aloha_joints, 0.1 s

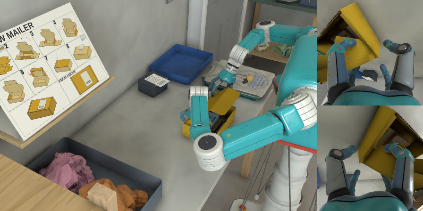R joints 63 49 -68 122 62 -70 18, 406 -95 913, 24 32 -91, 31 87 39, 82, tips 0 -47 123, 49 0 123, 0 49 123, -47 0 123. L joints 52 54 -54 116 73 -73 -14, 430 155 913, 15 -36 -92, -13 92 -38, 82, tips 0 47 123, 48 0 124, 0 -49 123, -46 0 123. Torso joints 463. Base. Camera 49 1289 1868, 35 -73 -59, -90 -44 1
[0.914, 0.942, -0.941, 2.024, 1.278, -1.268, -0.244, 0.65, 0.000, 0.047, 0.123, 0.048, 0.000, 0.124, 0.000, -0.049, 0.123, -0.046, 0.000, 0.123, 1.103, 0.849, -1.192, 2.133, 1.077, -1.221, 0.310, 0.65, 0.000, -0.047, 0.123, 0.049, 0.000, 0.123, 0.000, 0.049, 0.123, -0.047, 0.000, 0.123, 0.463, 0.000, 0.000, 0.000]

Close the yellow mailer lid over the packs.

[0.931, 0.958, -0.926, 2.036, 1.307, -1.287, -0.242, 0.62, 0.000, 0.047, 0.123, 0.049, 0.000, 0.124, 0.000, -0.044, 0.123, -0.047, 0.000, 0.123, 1.106, 0.845, -1.194, 2.130, 1.080, -1.225, 0.310, 0.53, 0.000, -0.047, 0.123, 0.047, 0.000, 0.123, 0.000, 0.045, 0.123, -0.046, 0.000, 0.124, 0.463, 0.000, 0.000, 0.000]
